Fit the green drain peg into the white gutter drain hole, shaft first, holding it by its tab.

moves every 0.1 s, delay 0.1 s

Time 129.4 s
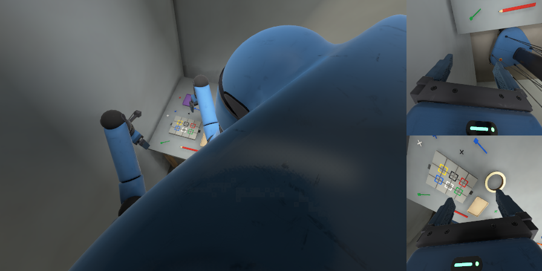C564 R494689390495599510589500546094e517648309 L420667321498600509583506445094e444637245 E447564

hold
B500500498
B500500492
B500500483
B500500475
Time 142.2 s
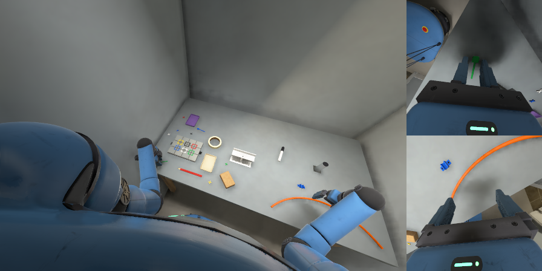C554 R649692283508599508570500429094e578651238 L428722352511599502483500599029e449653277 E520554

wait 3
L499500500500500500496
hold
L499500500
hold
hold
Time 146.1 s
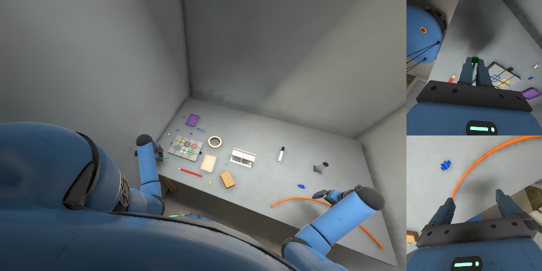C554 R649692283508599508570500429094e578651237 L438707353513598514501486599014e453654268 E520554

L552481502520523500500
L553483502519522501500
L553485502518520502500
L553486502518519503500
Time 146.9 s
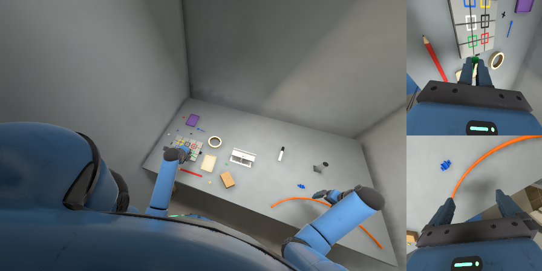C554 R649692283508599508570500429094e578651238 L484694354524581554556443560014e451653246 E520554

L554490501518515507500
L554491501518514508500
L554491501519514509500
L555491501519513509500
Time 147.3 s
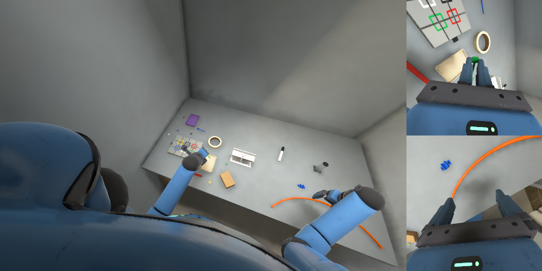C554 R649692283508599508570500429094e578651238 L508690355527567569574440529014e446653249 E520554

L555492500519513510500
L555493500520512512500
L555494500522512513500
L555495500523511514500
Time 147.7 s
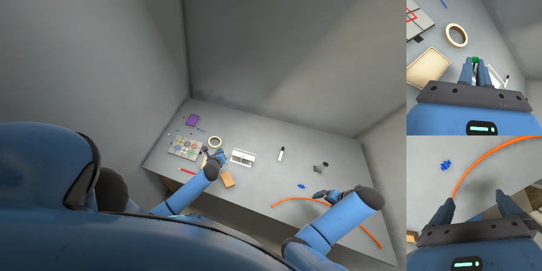C554 R649692283508599508570500429094e578651238 L532686355530549582587451497014e451654258 E520554

L554496500525510517500
L552497500527510519500
L542499499525508517500
L530501499521506515500
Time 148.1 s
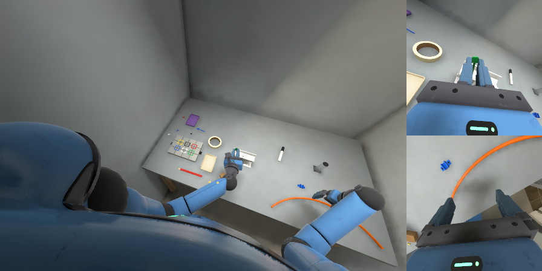C554 R649692283508599508570500429094e577651238 L555686355533521592594486470014e465653266 E520554

L519501499515504511500
L511501500511502508500
L504501500507500505500
L501500500503500502500
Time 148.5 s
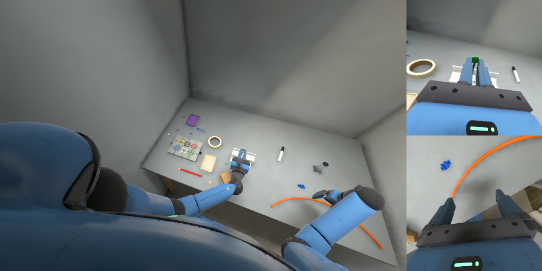C554 R649692283508599508570500429094e578651238 L560686355533511594594500466014e472652269 E520554

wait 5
L500500500
hold
hold
L502500500
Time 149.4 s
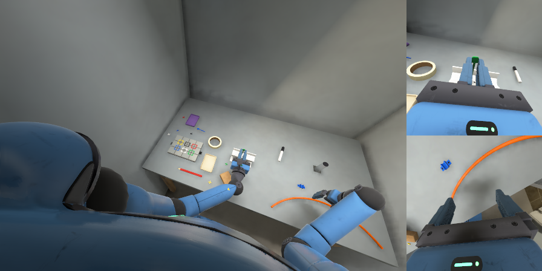C554 R649692283508599508570500429094e578651238 L560686355534511594594501466014e472652269 E520554

L503500501
L504501501
L505502500
L505502500
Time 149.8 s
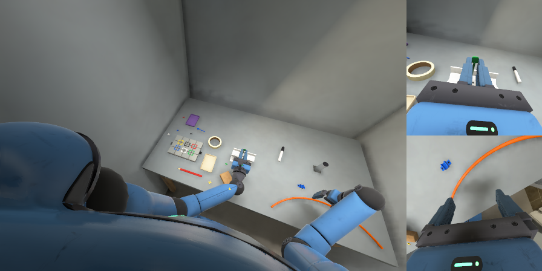C554 R649692283508599508570500429094e578651238 L562687355534511594594501466014e474652269 E520554

L504502500
L504502500500500499500
L502504500
L501505500
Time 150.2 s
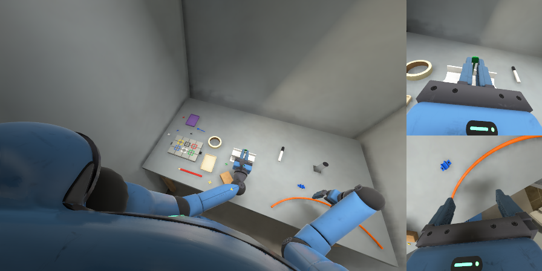C554 R649692283508599508570500429094e578651238 L563688356534510594594500466014e476651270 E520554

L500504500
L500504500
L500504500
L500504500
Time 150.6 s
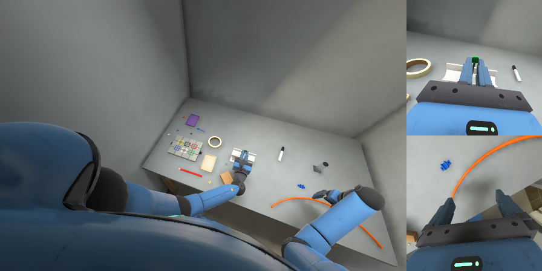C554 R649692283508599508570500429094e578651238 L563690356534511594594500466014e477651271 E520554

L500503500
L500503500
L500505499
L500506499
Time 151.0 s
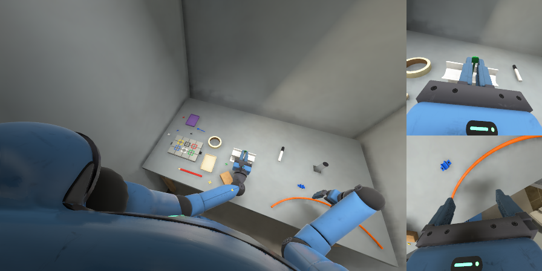C554 R649692283508599508570500429094e578651238 L564692356534510594594500466014e478650271 E520554

L500507500
L500506501
L500505500
L500505499
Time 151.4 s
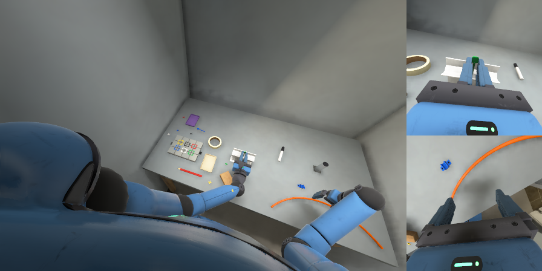C554 R649692283508599508570500429094e578651237 L563695355534511594594500466014e480650272 E520554

L499505500498500501500
L499505500495500502500
L499505499490500504500
L499505498486500505500
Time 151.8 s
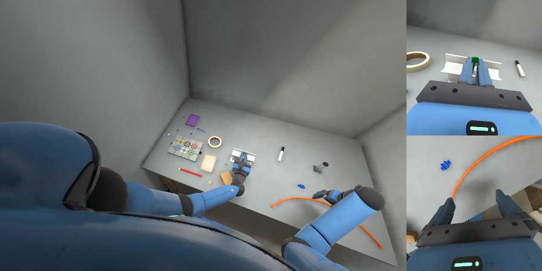C554 R649692283508599508570500429094e578651238 L563697355533519592594500466014e478650271 E520554

L499504498483500506500
L499502498482500507500
L499500498482500507500
L499501497482500506500
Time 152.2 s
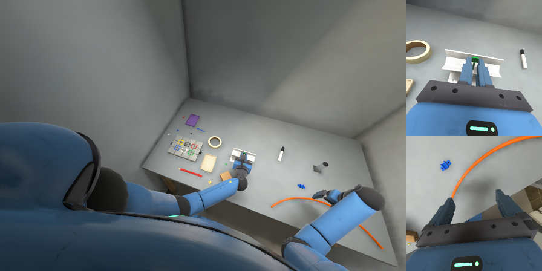C554 R649692283508599508570500429094e578651238 L563698355530545584594500466015e476651271 E520554

L499502497482500507500
L499501498482500507500
L499501498482500507500
L499502497482500507500
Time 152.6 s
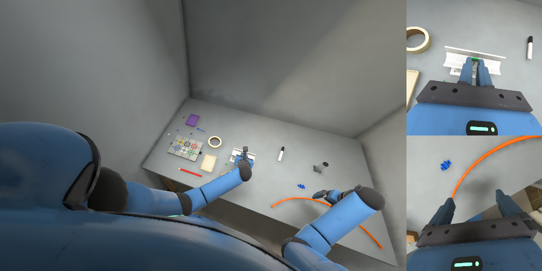C554 R649692283508599508570500429094e578651238 L563699354524571566594500466014e479650274 E520554

L499503497483500506500
L499503498483500506500
L499503498482500507500
L499502499482500507500
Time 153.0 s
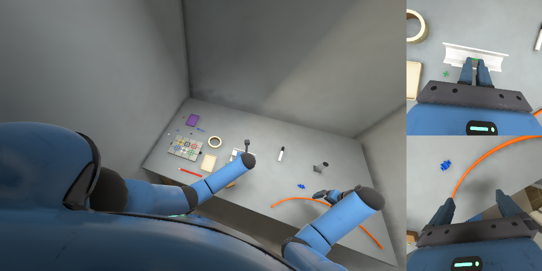C554 R649692283508599508570500429094e578651238 L562700353516588545594500466014e486646281 E520554

L499502499482500507500
L499501499482499507500
L499501498482499506500
L499501499482500506500
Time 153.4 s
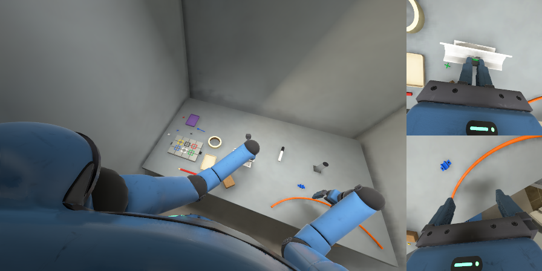C554 R649692283508599508570500429094e578651238 L562701352508597523594500466014e494640291 E520554

L500501499482500507500
L500501499482500507500
L499500499485500505500
L499499500489500504500
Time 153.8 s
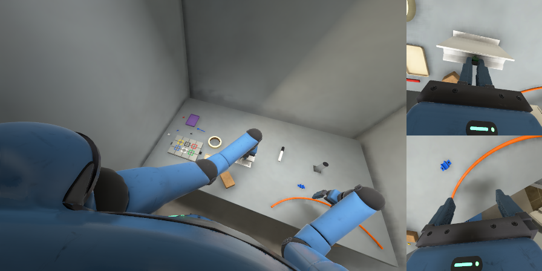C554 R649692283508599508570500429094e578651237 L562701352499600497594500466014e503628302 E520554

L499500500493500503500
L500501500
L500503499
L499504499
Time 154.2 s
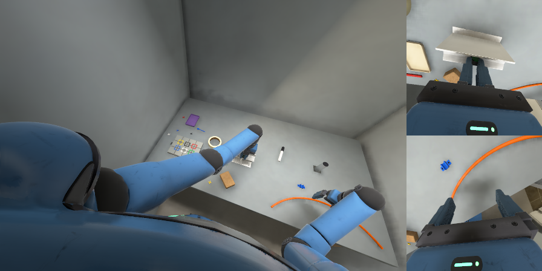C554 R649692283508599508570500429094e578651238 L562702352496600491594500466014e507622307 E520554

L500500500
hold
L500500500
hold
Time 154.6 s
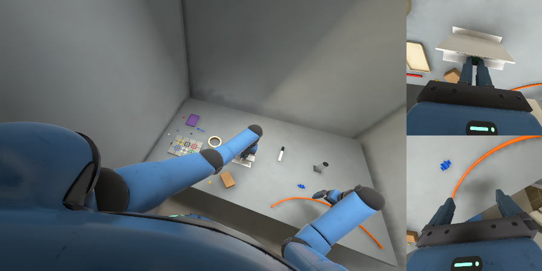C554 R649692283508599508570500429094e577651237 L562702352496599491594500466014e506622306 E520554

hold
hold
L500500500500500500513
hold
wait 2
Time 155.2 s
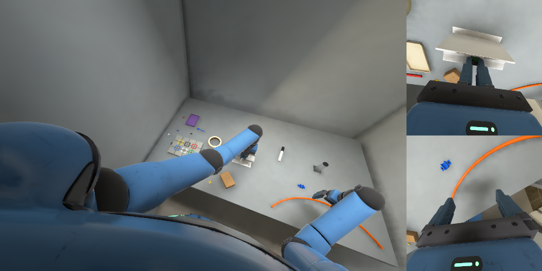C554 R649692283508599508570500429094e578651238 L562702352496599491594500466014e507622307 E520554

hold
hold
L500498499501500499500
L499489498504500498500
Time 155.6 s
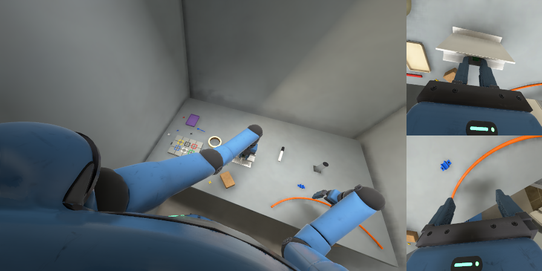C554 R649692283508599508570500429094e578651237 L562701352497600491594500466027e506623306 E520554

L498481496507500498500
L498479494510500496500
L497482493514500495523
L496484491516500495500
